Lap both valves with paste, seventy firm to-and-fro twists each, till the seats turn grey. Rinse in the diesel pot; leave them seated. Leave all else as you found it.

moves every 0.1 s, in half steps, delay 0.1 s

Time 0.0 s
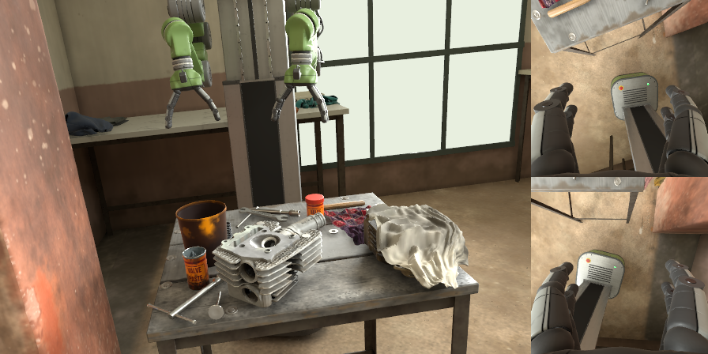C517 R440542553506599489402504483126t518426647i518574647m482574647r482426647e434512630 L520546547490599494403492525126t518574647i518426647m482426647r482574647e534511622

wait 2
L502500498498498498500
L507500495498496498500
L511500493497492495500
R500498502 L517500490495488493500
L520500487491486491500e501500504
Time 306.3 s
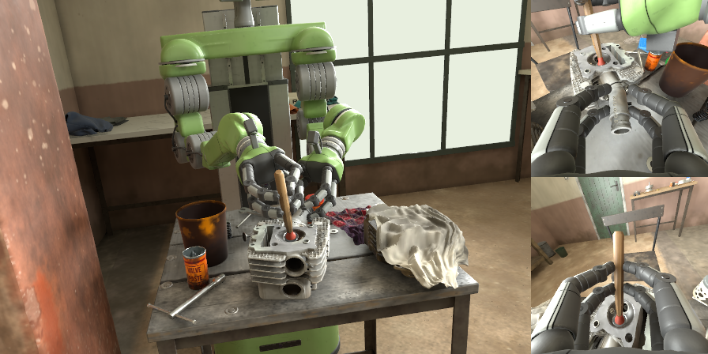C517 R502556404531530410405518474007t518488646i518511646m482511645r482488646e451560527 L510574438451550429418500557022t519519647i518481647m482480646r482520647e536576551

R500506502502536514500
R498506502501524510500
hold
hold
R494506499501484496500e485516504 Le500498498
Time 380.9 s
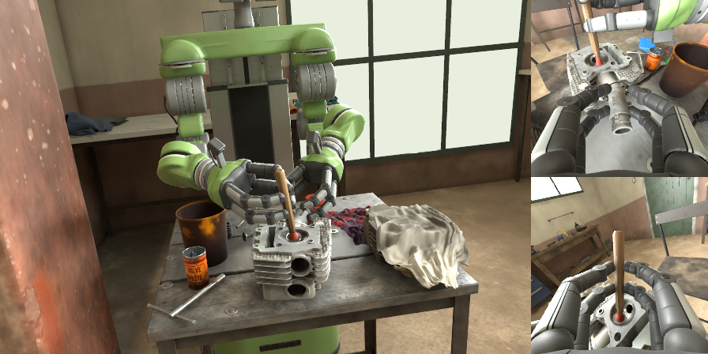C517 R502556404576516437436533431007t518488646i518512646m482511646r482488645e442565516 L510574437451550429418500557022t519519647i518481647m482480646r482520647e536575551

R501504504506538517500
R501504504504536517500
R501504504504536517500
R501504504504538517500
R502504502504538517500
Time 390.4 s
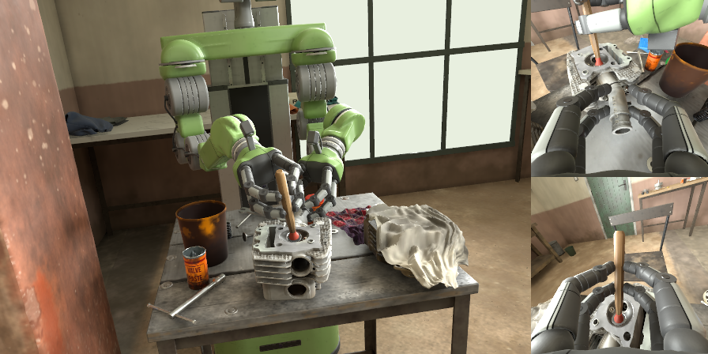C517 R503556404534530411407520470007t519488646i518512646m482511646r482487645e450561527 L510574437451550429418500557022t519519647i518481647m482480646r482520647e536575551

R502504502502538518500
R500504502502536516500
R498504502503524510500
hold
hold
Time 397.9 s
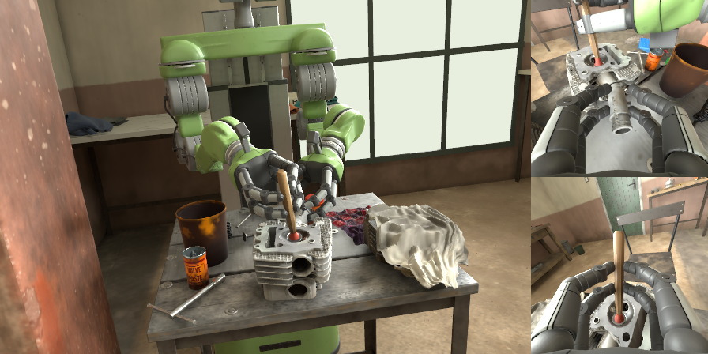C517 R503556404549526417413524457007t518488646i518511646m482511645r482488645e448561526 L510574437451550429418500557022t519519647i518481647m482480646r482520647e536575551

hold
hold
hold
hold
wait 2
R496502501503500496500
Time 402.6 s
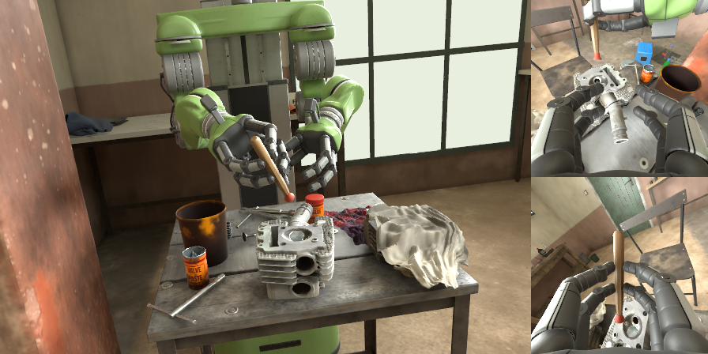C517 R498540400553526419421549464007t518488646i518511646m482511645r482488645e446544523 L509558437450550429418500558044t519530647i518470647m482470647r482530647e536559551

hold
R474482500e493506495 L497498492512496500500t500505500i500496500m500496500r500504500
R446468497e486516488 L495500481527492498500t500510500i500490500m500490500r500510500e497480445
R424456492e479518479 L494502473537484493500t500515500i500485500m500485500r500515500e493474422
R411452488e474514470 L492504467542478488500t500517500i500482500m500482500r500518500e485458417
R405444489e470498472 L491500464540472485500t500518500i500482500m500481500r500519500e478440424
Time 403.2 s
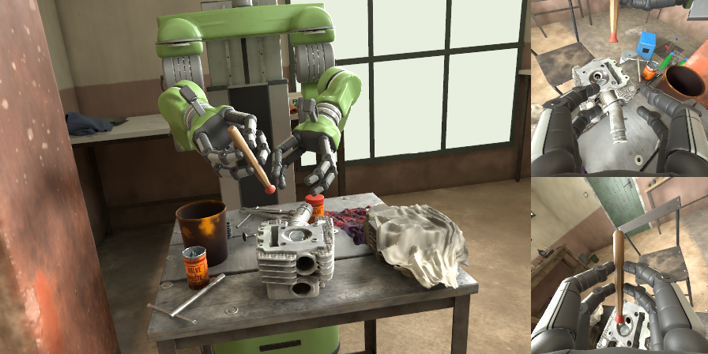C517 R488534399553526419421549464007t518488646i518511646m482511645r482488645e443546521 L509559433456563436415492552061t519539647i518462647m482462647r482538647e535556541

R404444491e467484475 L490500466538466485500t500518500i500481500m500481500r500519500e471436431
R406444493e465476473 L490502468533460482500t500517500i500481500m500481500r500519500e465442435
R406448491 L490504468527458481500t500519499i500481499m500481499r500518499
R407448489 L492504471519462482500t500510500i500487499r500513499
R410448492 L493502479512468486500t500506500
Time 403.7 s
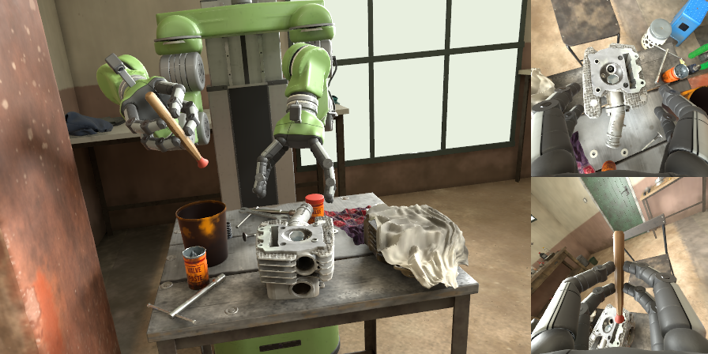C517 R462520396553526419421550464007t518488646i518511646m482511645r482488645e433542513 L507560424485587452402493518118t519567647i518433647m482433647r482567647e527540523

R422452493 L497500490505482491500t500504500
R438462496 L500498498501494496500t500502500
R468478500
R492490503
hold
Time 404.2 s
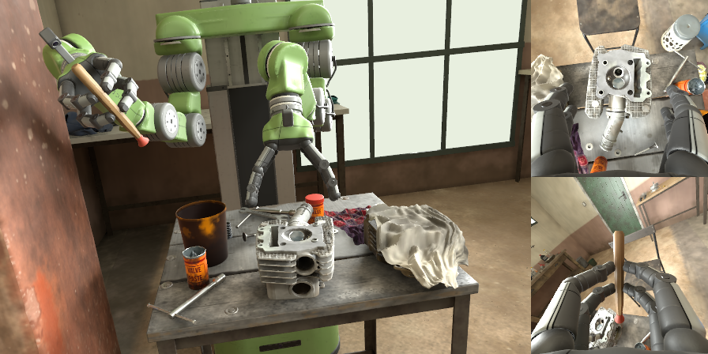C517 R443510393553526419421550464007t518488646i518511646m482511645r482488645e425534508 L506561421499590456400500503126t519575647i518426646m482426646r482574646e523535518

hold
hold
R502498502
R504498503
L504498503
hold
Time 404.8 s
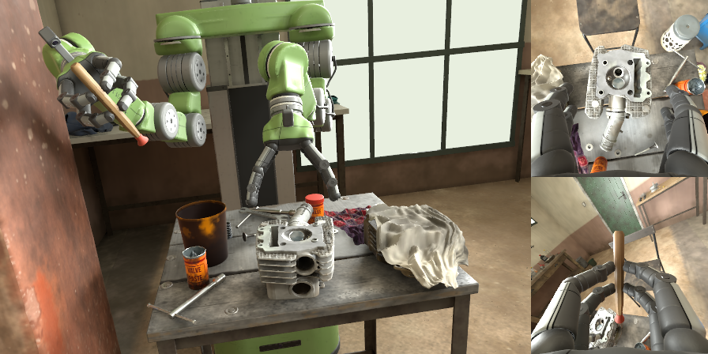C517 R443510393553526419421549464007t518488646i518511646m482511645r482488645e425534508 L507561421498590456400500503126t519574647i518426646m482426646r482574646e523535518

hold
R502498502
hold
Lt500502499i500498500m500498500r500502500
Lt500509495i500491496m500491496r500509496
Lt500518489i500481490m500481490r500519490
Lt500524483i500476485m500476485r500524485
Lt500520484i500479485m500479485r500521485
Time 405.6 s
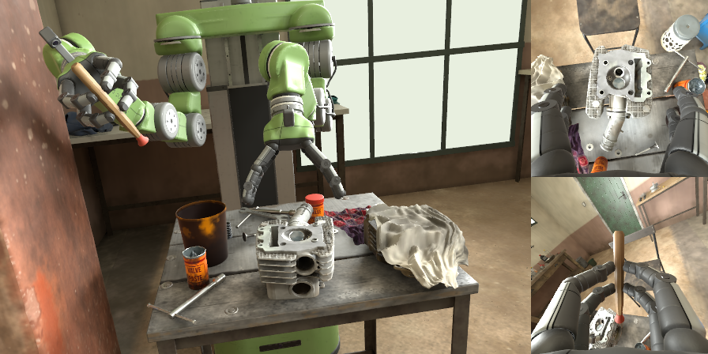C517 R443510393553526419421549464007t518488646i518511646m482511645r482488645e425534508 L507561421498590456400500503126t519586640i518414641m482414641r482586641e523535518

Lt500511490
Lt500503496m500494495
Li500498498r500502498
hold
L502510498t500495505i500506504m500508505r500494504
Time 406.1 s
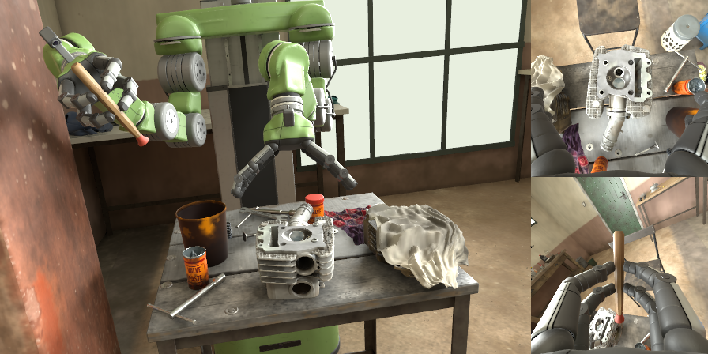C517 R443510393553526419421549464007t518488646i518511646m482511645r482488645e425534508 L507561421498590456400500503126t519601627i518398629m482397628r482602629e523535518

L503532490500498500500t500495505i500512507m500512508r500489507
L502546484t500495504r500494503
L503550480t500494505i500505503m500505503r500495503
L502546482498498500500t500496503i500501501m500501500
L502538486t500489506i500512506m500511505r500487507
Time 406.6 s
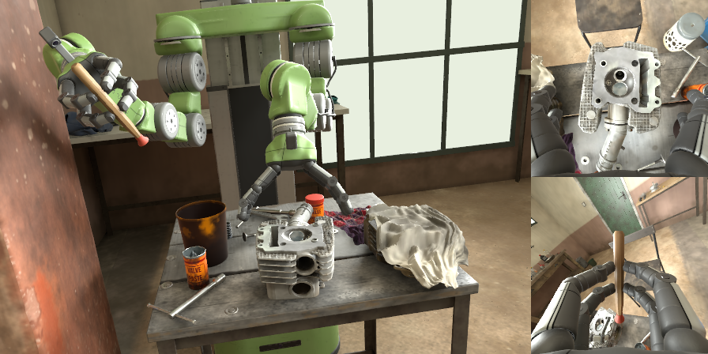C517 R443510393553526419421549464007t518488646i518511646m482511645r482488645e425534508 L507571416499590457400500502126t519594634i518408635m482409636r482593634e523538516

L500528488t500498501i500501500m500503501r500499501
L500526488t500493504i500509505m500511506r500490505
L501522490t500503499i500495498m500495498r500504498
Li500496498
Li500495497
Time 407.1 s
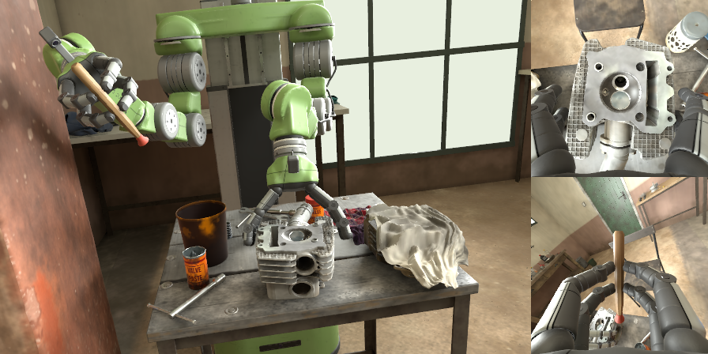C517 R443510393553526419421549464007t518488646i518511646m482511645r482488645e425534508 L507579413500590456400500502126t519588637i518413638m482414639r482587638e523541514

Lt500498502i500503502m500503502r500498502
Lt500492506i500510507m500510507r500491506
Lt500487508i500512508m500514508r500487508
Lt500488507i500512507m500513507r500494504
Lt500490505i500512505m500501500r500501499
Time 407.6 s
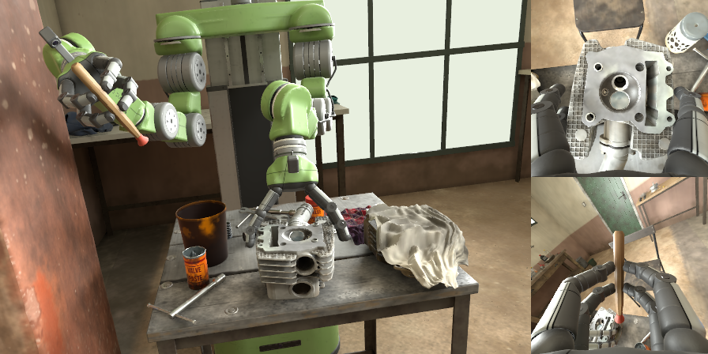C517 R443510393553526419421549464007t518488646i518511646m482511645r482488645e425534508 L507579413499590456400500502126t519580643i518419643m482419643r482585640e523541514

Lt500502499i500512503
Lt500505497
Li500511501m500499500
Lt500495502i500508503m500507503r500492504
Lt500482507i500526505m500525508r500474510
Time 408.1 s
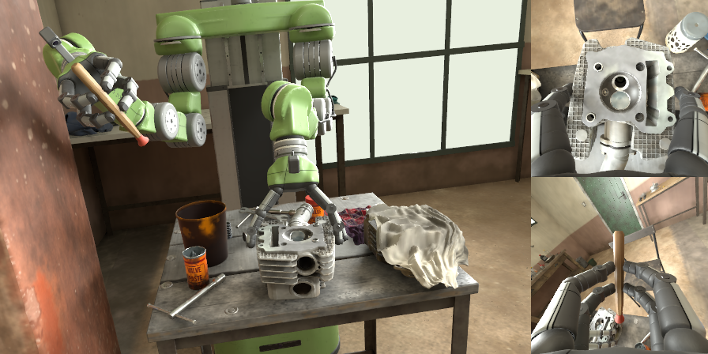C517 R443510393553526419421549464007t518488646i518511646m482511645r482488645e425534508 L507579413499590456400500502126t519582642i518432646m482418642r482587639e523541514

Ri500464477m500467479 Lt500470509i500544503m500543509r500457512
Lt500469507i500551500m500545507r500454510
Lt500470507i500552500m500540507r500458509
L499504504500500500500i500552499r500461508
Lt500470506i500549500
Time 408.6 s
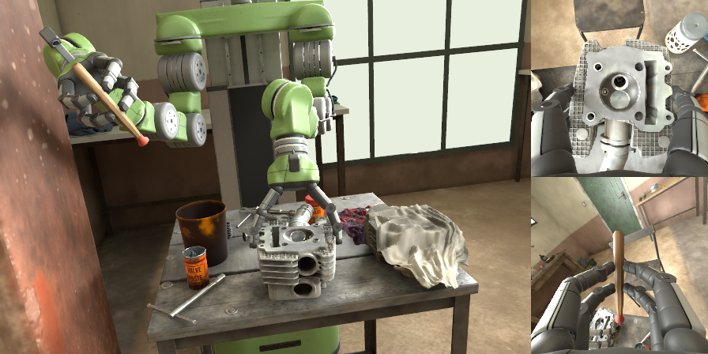C517 R443510393553526419421549464007t518488646i518511646m482511645r482488645e425534508 L507578413499590456400500501126t519577644i518434647m482428645r482577642e523541514

Lr500463508
hold
L499504506498502500500
L499504504498512500500
L497504504500522500500
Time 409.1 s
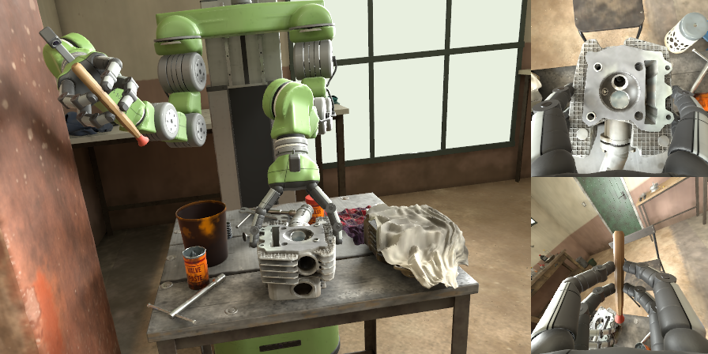C517 R443510393553526419421549464007t518488646i518511646m482511645r482488645e425534508 L507578413498590456400499503126t519577644i518434647m482428645r482577642e523541514

L499504504500524500500i500550500r500464508
L501504504498526500500
L502504502498526500500
L502504502498526500500
L502504500498528500500
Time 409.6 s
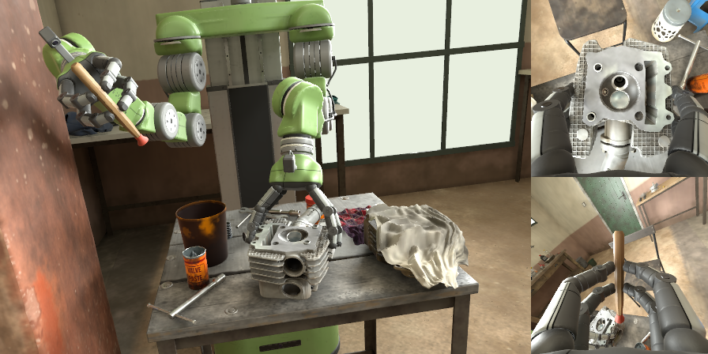C517 R443510393553526419421549464007t518488646i518511646m482511645r482488645e425534508 L506578413489590458403499523126t519577644i518434647m482428645r482577642e525541513

L500504500498528500500
L500504500498528500500
L500504500498528500500i500551500r500465509
L500504500498528500500
L500504500498528500500
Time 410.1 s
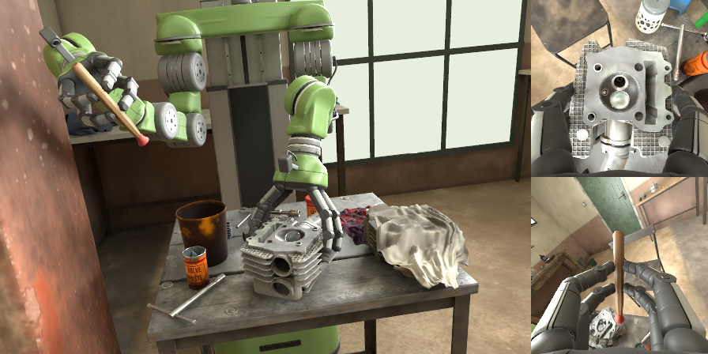C517 R443510393553526419421549464007t518488646i518511646m482511645r482488645e425534508 L505578412479590462412499547126t519577644i518434647m482428645r482577642e527540511

L500504500498530500500
L500504500498530500500m500536507
L500504500498528500500
L498504500498528500500
L498504500498528502500
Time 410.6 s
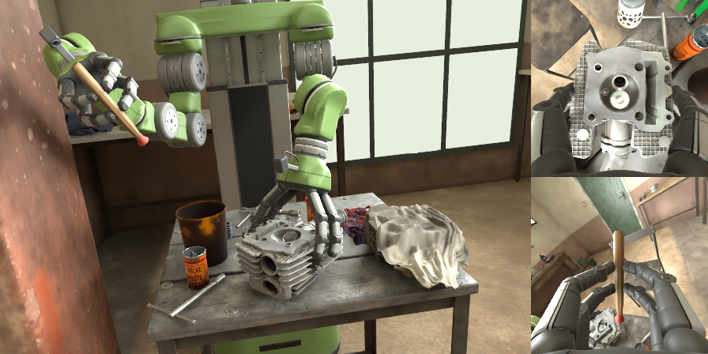C517 R443510393553526419421549464007t518488646i518511646m482511645r482488645e425534508 L505578412471590468425500566126t519577644i518434647m482429645r482578642e529538508

L498506500498530502500
L498506500498530500500
L498504500498528500500
L500504500498528502500t499469507i500552500m500535506r500465509
L500504500498528502500t499478507i500539503m500526506r500474508
